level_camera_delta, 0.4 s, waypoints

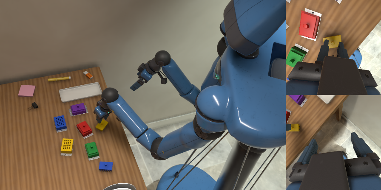R 70 1328 1283, -47 87 16, 32 0 95, 94. L -94 1424 1112, -18 96 19, 74 0 67, 26. Camera 1497, 6 74 67, 100 -7 0

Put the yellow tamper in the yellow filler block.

R500500500 L500526500500500500500
